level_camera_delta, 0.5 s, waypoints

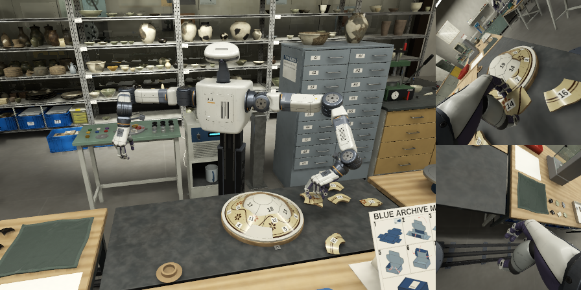R -457 635 1376, 11 94 33, -31 34 -89, 49, tips 15 15 124, 24 79 125, 6 79 125, -10 40 66, -22 39 59. L 424 752 1141, -13 99 -5, 99 13 3, 48, tips 15 -13 124, 24 -79 126, 7 -73 125, -10 -41 58, -21 -41 53. Base. Camera 849, -1 40 92, 100 2 0

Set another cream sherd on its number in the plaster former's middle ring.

R499501499500500500499t500500500i500500500m500500500r500500499l500500500 L476487545499480512486t500487498i500506499m500507498r499499499l500499498 B500500500
